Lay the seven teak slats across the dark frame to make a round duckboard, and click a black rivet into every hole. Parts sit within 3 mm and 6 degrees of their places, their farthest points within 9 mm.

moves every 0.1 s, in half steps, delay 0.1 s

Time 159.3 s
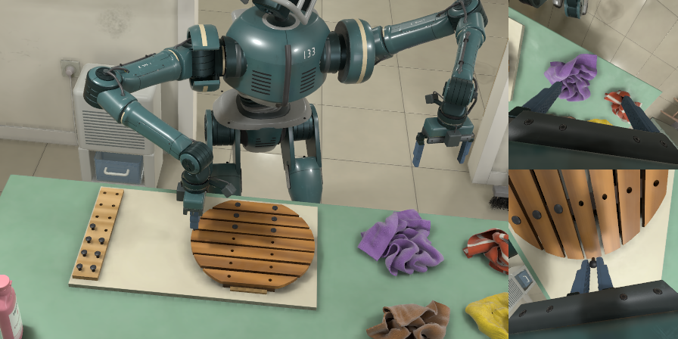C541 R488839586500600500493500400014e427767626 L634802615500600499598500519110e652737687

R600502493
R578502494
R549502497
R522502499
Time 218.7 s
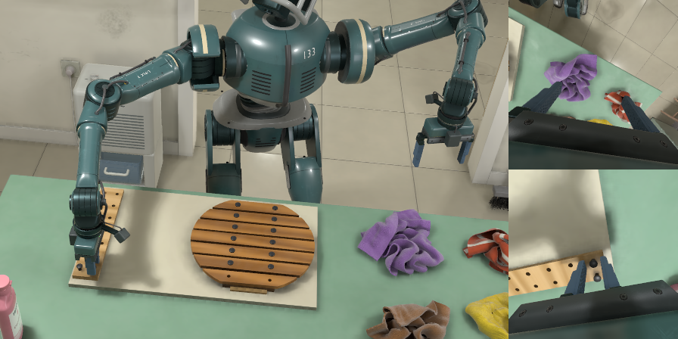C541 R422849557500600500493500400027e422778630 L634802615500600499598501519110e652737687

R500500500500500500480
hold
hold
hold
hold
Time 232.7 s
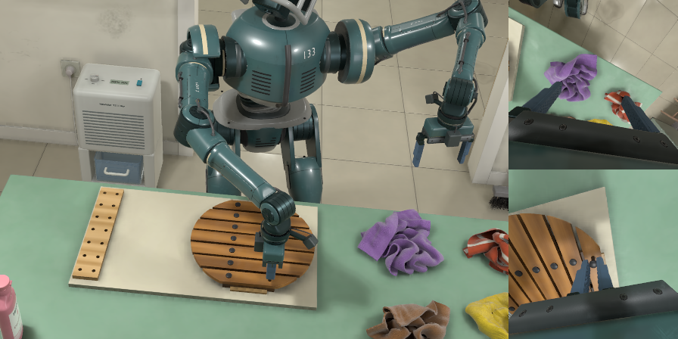C541 R529843552500600500493500400014e480777607 L634802615500600499598501519110e652737687

R500520500
R500518500
R499514498
hold
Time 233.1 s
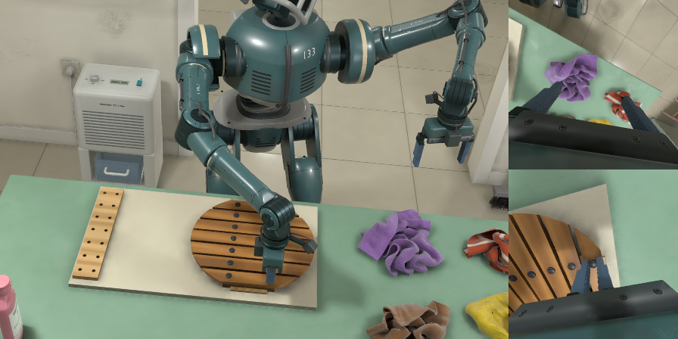C541 R529847552500600500493500400014e481779607 L634802615500600499598501519110e652737687

hold
R499500498
hold
R499500498500502500513
hold
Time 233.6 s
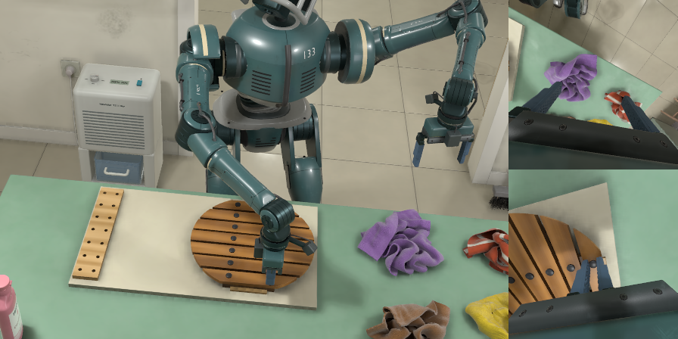C541 R529848552500600500492500400015e481780607 L634802615500600499598501519110e652737687

hold
hold
hold
R499492498
R499486494
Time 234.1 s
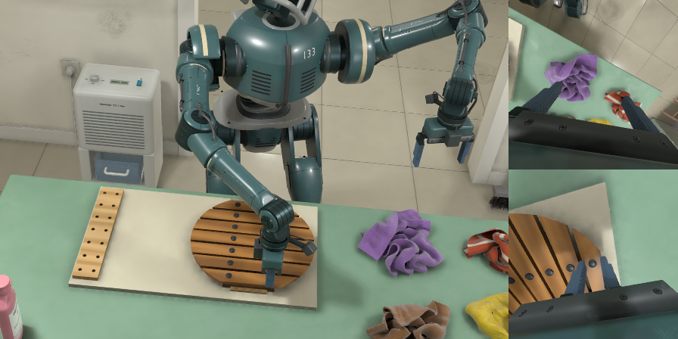C541 R529848551500600500492500400027e481779607 L634802615500600499598501519110e652737687

R498488485
R500496477
R501504481
R499512491
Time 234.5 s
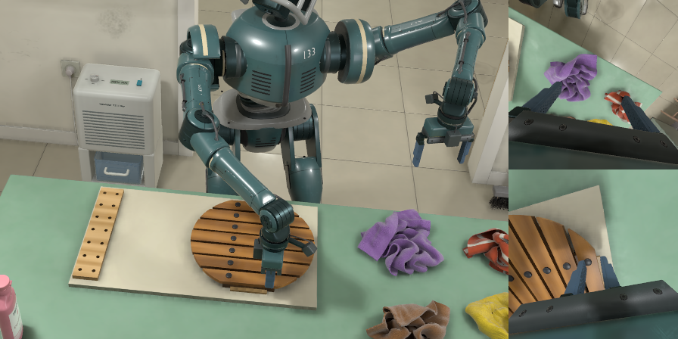C541 R529846548500600500492500400027e485780607 L634802615500600499598501519110e652737687

R496526498
R498536501
R497546502
R495554503
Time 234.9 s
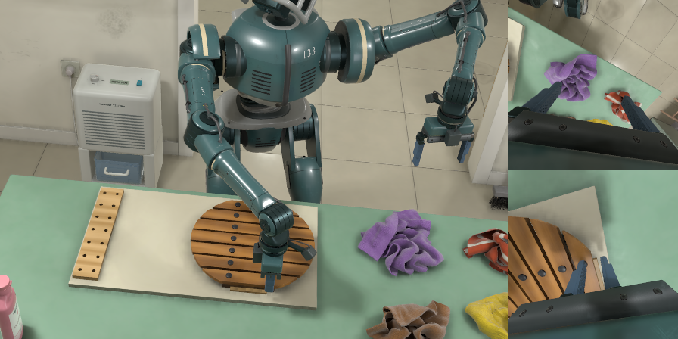C541 R529847547501600500492500400027e486781607 L634801615500600499598501519110e652737687

R495556503
hold
hold
R495528503
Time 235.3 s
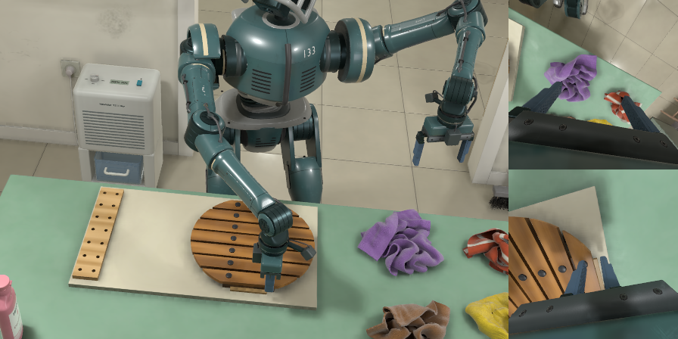C541 R529847547502600500492500400027e486782607 L634802615500600499598501519110e652737687

R493496504499498503540
R485460511499498503540
R478426522498500501540e446440499
R467420538498500501540e425436502
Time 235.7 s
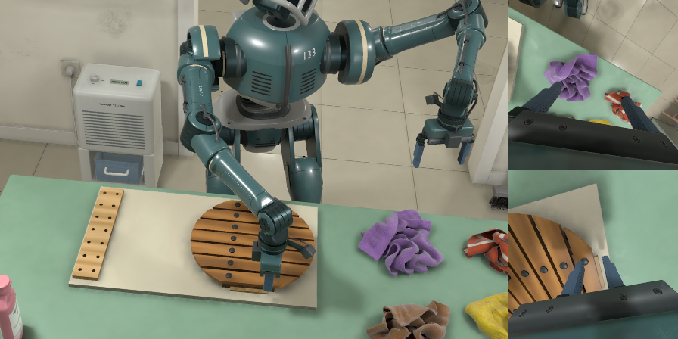C541 R527842549500600501492501400043e479775607 L634802614500600499598500519110e652738687

R452436553498500501540e404444510
R443448561500500500540
R440454568502500499540
R441454569502500499535
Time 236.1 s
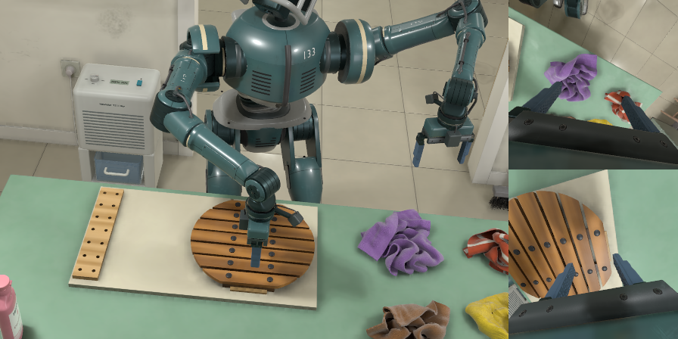C541 R516828561500600500492500400079e458765611 L634802615500600499598501519110e652738687

R440456568
R438456569501500502500
R438456569
R442456567
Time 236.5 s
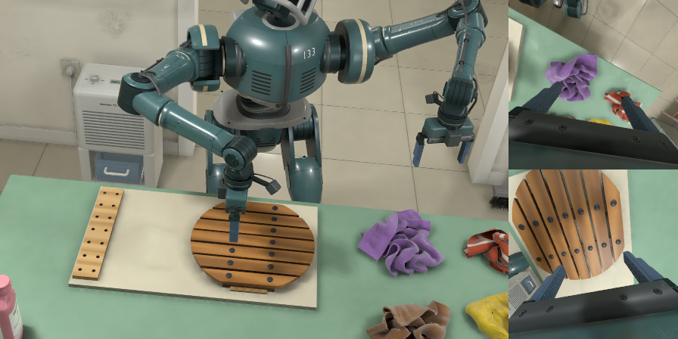C541 R504819576500600499492499400110e440760619 L634802615500600499598501519110e652738687

R446460562
R459470545e456488535
R473480530
R487490514
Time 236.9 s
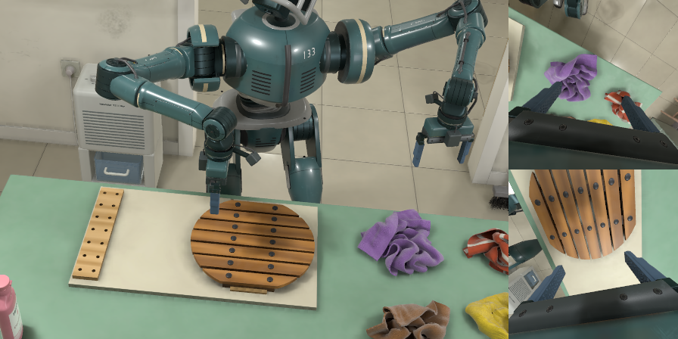C541 R494811587500600499492499400110e429757627 L634802615500600499598501519110e652737687

hold
hold
hold
hold
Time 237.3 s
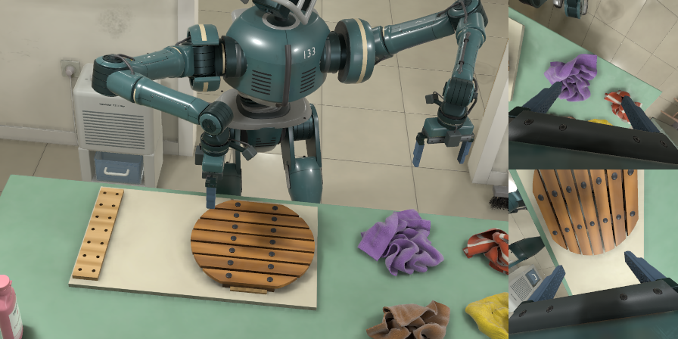C541 R493810588500600500492500400110e429757627 L634802615500600499598501519110e652737687

hold
hold
hold
hold
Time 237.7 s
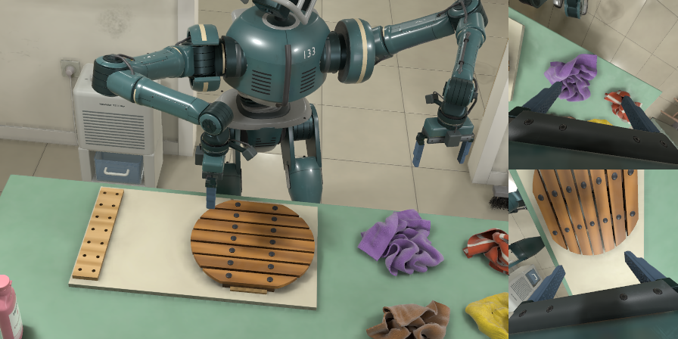C541 R493811588500600500492500400110e429757627 L634802615500600499598501519110e652737687

hold
hold
hold
hold
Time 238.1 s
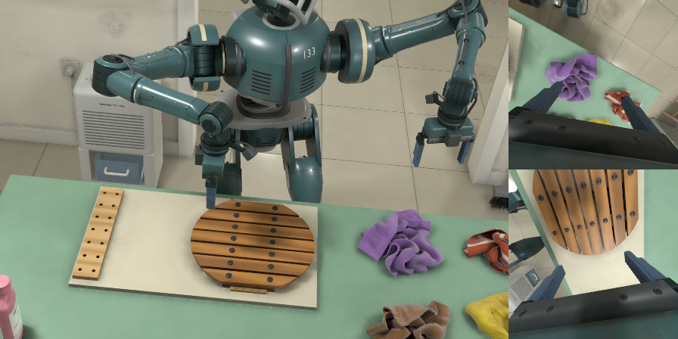C541 R493811588500600500492500400110e429757627 L634802615500600499598501519110e652737687

done
